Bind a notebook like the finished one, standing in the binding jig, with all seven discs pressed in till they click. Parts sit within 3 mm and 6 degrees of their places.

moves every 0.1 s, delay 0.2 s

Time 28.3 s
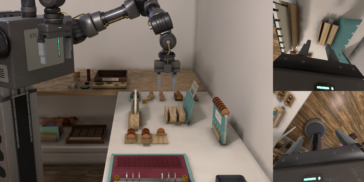C517 R428562552500600500447500415110e388489503 L535609622500600500600500500053e512517675

L531500501
L515500501
L505500500
hold
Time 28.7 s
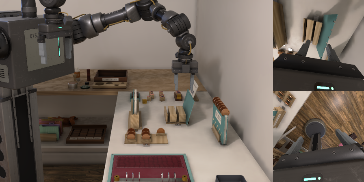C517 R428562552500600500447500415110e388489503 L552610623500600500600500500056e513522668

L500500500
hold
hold
L500506500
L500513500
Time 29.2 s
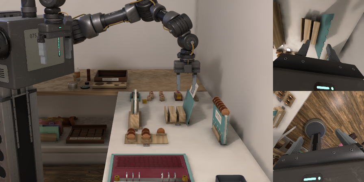C517 R428562552500600500447500415110e388489503 L554610624500600500600500500056e513522667

L500516500e505516501
L500513499e504514502
L500508500e503510501
hold
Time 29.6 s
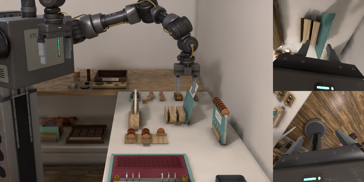C517 R428562552500600500447500415110e388489503 L554614623500600500600500500056e513525667

L500500500
hold
L500500500500500500460
L500500500500500500460
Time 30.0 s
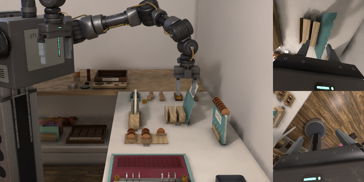C517 R428562552500600500447500415110e388489503 L554616623500600500600500500056e514527667

L500500500500500500460
L500500500500500500460
L499500500500500500468
hold
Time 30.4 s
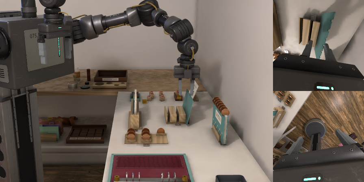C517 R428562552500600500447500415110e388489503 L554616623500600500600500500032e514527667

hold
hold
hold
hold
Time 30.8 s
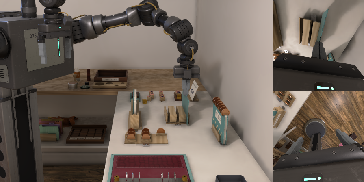C517 R428562552500600500447500415110e388489503 L554616623500600500600500500001e514527667

L500487500
L500472500
L500457500
L497451500
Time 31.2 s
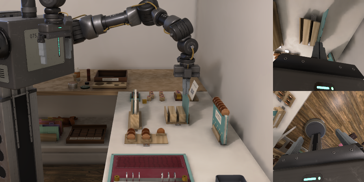C517 R428562552500600500447500415110e388489503 L554613623500600500600500500001e514527667

L488457499
L477470498
L462486498e494481519
L451496497e494483522
